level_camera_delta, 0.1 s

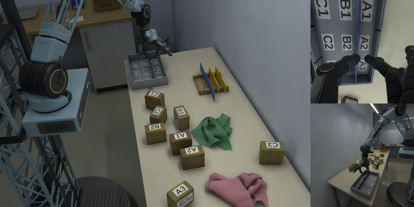R -100 906 1615, 12 99 2, 98 -12 16, 9, tips 0 -17 175, 30 104 172, 0 15 177, -30 104 172. Camera 1019, -5 61 79, 100 9 0

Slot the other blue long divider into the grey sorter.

R544484474500501500503t500499500i500517488m500501501r500515490
